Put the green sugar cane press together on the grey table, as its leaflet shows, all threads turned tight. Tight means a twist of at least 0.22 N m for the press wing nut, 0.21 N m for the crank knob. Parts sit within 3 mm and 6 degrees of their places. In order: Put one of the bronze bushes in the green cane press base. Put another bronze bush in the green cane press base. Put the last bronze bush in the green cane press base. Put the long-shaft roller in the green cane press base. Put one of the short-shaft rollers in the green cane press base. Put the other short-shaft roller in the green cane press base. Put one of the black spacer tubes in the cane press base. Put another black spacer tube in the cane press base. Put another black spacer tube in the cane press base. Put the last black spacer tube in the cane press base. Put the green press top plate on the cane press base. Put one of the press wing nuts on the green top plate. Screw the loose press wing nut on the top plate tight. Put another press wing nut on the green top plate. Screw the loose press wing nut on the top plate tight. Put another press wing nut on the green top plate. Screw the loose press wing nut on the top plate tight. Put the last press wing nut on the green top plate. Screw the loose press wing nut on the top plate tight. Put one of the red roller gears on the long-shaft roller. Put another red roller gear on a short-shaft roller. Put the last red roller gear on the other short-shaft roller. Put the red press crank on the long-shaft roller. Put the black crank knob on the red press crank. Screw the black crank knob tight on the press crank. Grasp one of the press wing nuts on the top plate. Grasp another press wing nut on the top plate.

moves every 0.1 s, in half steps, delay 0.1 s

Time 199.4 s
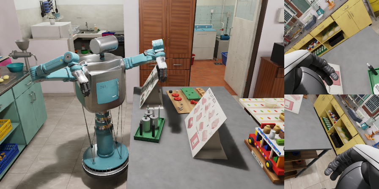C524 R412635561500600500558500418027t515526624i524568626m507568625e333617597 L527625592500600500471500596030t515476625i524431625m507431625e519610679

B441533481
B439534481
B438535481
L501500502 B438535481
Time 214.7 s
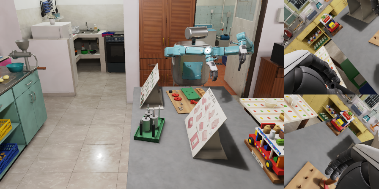C524 R643662681500600500511500401029t515525624i524569625m507569625e583620751 L713636722500600500499500600009t515465625i524441625m507441626e757624790

R498578499e489552491
R500554500e492542494
R500534500
R498516501
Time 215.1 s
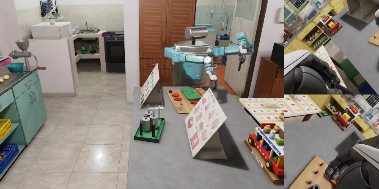C524 R644680681500600500511500401029t515525624i524569625m507569625e582632749 L712636722500600500499500600009t515465625i524441625m507441626e757624790

hold
hold
hold
R501516496502500499500
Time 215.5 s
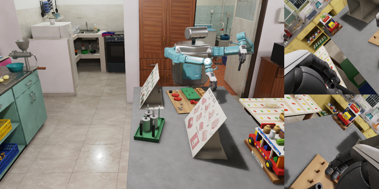C524 R644682681500600500511500401029t515525624i524569625m507569625e581633748 L712635722500600500499500600009t515465625i524441625m507441626e757624790

R501534496
R499540498
R500534500
R500524500
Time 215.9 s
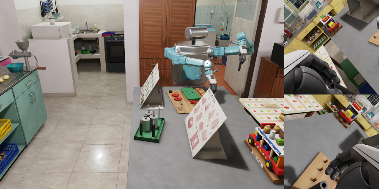C524 R644687680500600501511501401029t515525624i524569625m507569625e582636748 L712636722500600501499499600009t515465625i524441625m507441626e757624790

R500518500
R500510500
hold
hold
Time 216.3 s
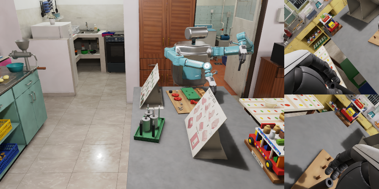C524 R644691680500600501511501401029t515525624i524569625m507569625e582639748 L712636722500600501499499600009t515465625i524441625m507441626e757624790

Rt500502500i500498500m500497500
Rt500504500i500496500m500495500
Rm500495500
Rt500504500i500496500m500494500
Rt500503500i500496500m500494500
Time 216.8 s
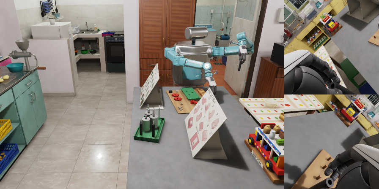C524 R644691680500600501511501401022t515528624i524566625m507565626e582639748 L712636722500600500499500600009t515465625i524441625m507441626e757624790

Rt500503500i500496500m500494500
Rt500503500i500496500m500494499
Rt500503500i500496500m500494499
Rt500499500i500496500m500500499
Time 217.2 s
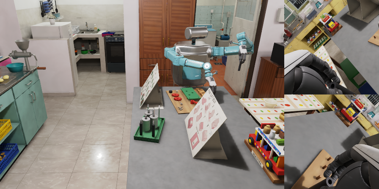C524 R644691680500600501511501401014t515531624i524561625m507559626e582639748 L712636722500600500499500600009t515465625i524441625m507441626e757624790

Ri500495500
Ri500495500m500501500
Rt500505499i499500500m500498500 Li499505498m499506497
Rt501510498i499500499m499496499
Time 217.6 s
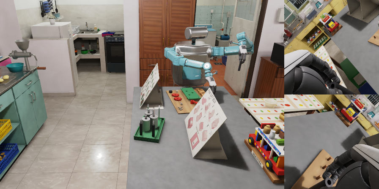C524 R644691680500600501511500401014t515529624i524557626m507558625e582639748 L712636722500600500499500600009t515465625i524441625m507441626e757624790

hold
Rt501507499i500497499m500497499
R500496500t500505499
R500490500i499496499m500496499
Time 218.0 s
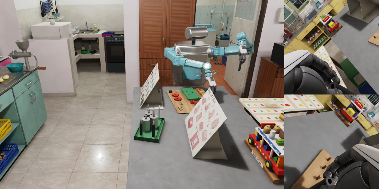C524 R644691680500600501511501401010t516533624i524559625m506557625e582639748 L712636722500600500499499600009t515465625i524441625m506441626e757624790

R500480500
R500472500
R500468500
R500468500
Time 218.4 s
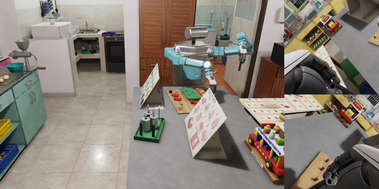C524 R644687680500600500512500401010t516532624i523558625m506556625e582637748 L712636722500600501499499600009t515465625i524441625m506441626e757624790

R500474500
R500480500
hold
hold
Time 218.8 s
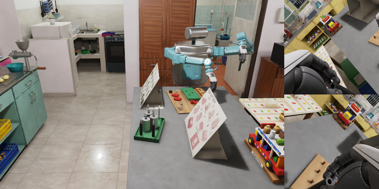C524 R644682680500600501511501401010t516532624i523558625m506556625e582634748 L712636722500600500499500600009t515465625i524441625m506441626e757624790

R500500500
hold
R500496500 L498498499
R498482501500502500500 L483494492
R496464499e501474502 L465490485498500501500
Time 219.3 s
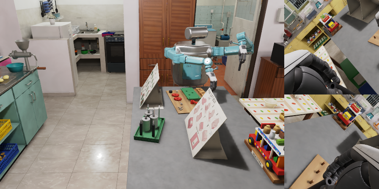C524 R644681680500600501511501401010t516532624i523558625m506556625e582634748 L712635721500600501499499600009t515465625i524441625m506441626e757624790

R479446498500510500500 L443486474498502501500
R460434499500518500500 L424480467e456470446
R435430499500526500500 L408474459498502501500e441464435
R414430503500532500500t499505499i500497499 L396472454498502499500e428460433
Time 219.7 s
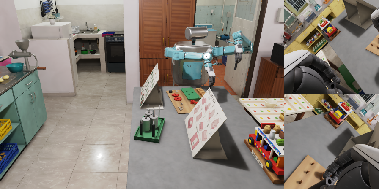C524 R638669680500600500502500400010t516532624i523558625m506556625e580627749 L698632715499600500500500600009t515465625i524441625m506441626e750620781

R405430510500532500500 L391472451498502499500
R404432514500528500500t499507498 L389470452498504501500
R406434520502522499500t499508498i499496499 L391470451496504501500
R407434526502518501500m500496498 L391470451
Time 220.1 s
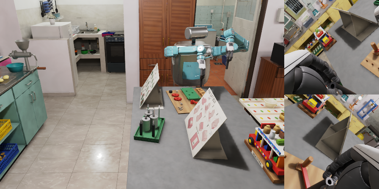C524 R618654682501600500479500402010t515532624i524558625m506556625e566619750 L675625704500600499503501600009t515465625i524441625m506441626e733612767

R407436530501512502500t499508498e430464524 L392472453498502501500
R405436532500508500500e425466529 L397472456498502501500
R407438538e424472533 L413476462496502499500
R410440543t500508497e425480537 L431482469496502499500
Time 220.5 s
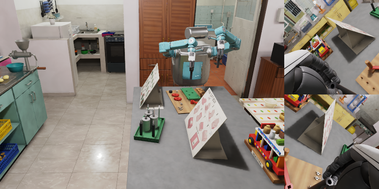C524 R597640688501600500471500404010t514532624i524558625m506556625e550612755 L652619694500600498504502600009t515465625i524441625m506441626e709606758

R413442547501496502500t500506498i500498499m500497498e427480543 L455488479
R412442549501492502500i500497499 L472490487
R413442553502490501500t500507498m500496498 L488494493
R414444555502488499500
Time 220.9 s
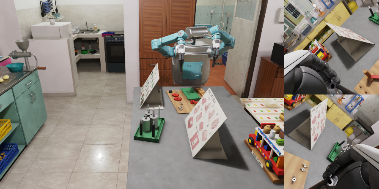C524 R578627699500600500475500403010t514532624i524558625m507557625e533608765 L643617690500600497505503600009t515465625i524441625m506441626e695603757

R416444556500484500500
R417446560501480502500t501508498 L500500500t500489497m501505498
R418450562502478501500
R421458559502478499500i499496498
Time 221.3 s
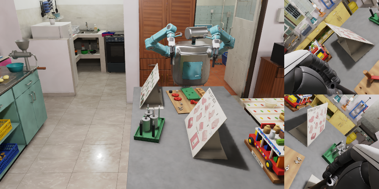C524 R559615712500600500488500401010t515532624i524558625m507557625e520608776 L643617690500600497505503600009t515465625i524441625m506441626e695603757

R440486546500482500500
R461516532500488500500
R481528515t500507498i499497499
R495526505t500505499i499498500m499497499e487510514
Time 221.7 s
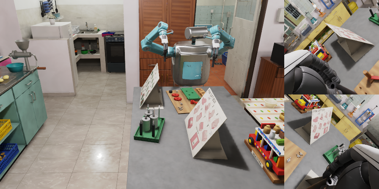C524 R548614721500600500500500400010t515532624i524558625m507557625e510612785 L643617690500600497505503600009t514465625i524441625m507441626e695603757

R500516500
hold
hold
hold
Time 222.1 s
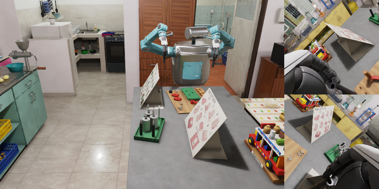C524 R547617721500600500500500400010t515532624i524558625m506556625e509613787 L643617690500600497505503600009t514465625i524441625m507441626e695603757

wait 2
B499497501
B498493503
B497488505
B495482506
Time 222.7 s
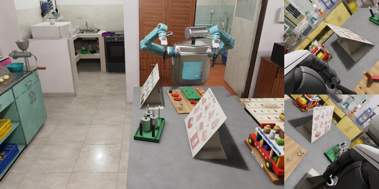C524 R547617721500600500500500400010t515532624i524558625m506556625e507613787 L642617690500600497504503600009t514465625i524441625m507441626e694603758

B493477508
B492472510
B491468512
Lt502488497 B490464514
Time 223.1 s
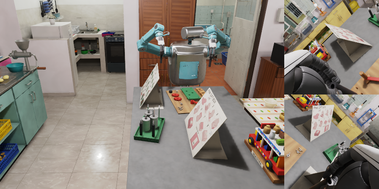C524 R540617722500600500502500400010t515532624i524558625m506556625e499613787 L636617693500600497502503600009t514465625i524441625m507441626e686603762

B489460516
B488455517
B487451518
L498500501 B486448519
